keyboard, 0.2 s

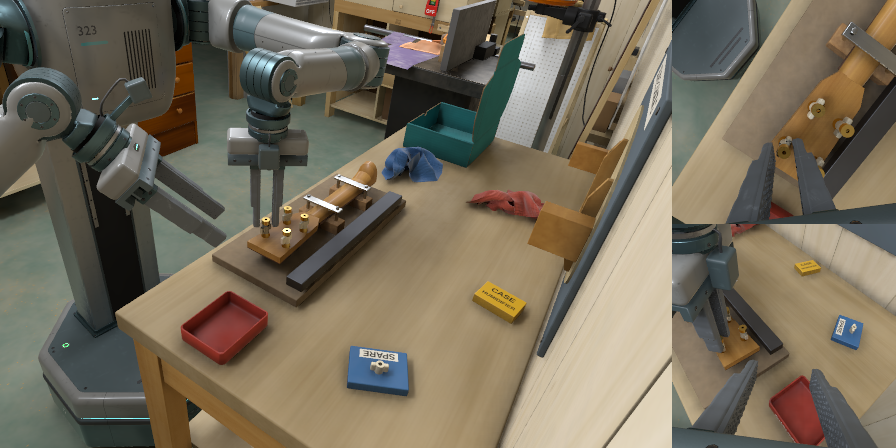R -141 404 576, 70 69 16, 22 0 -97, 62. L -80 478 709, 0 100 0, 98 0 18, 22. Base. Camera 581, 6 56 83, 99 -10 0

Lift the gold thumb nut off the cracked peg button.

L> e12
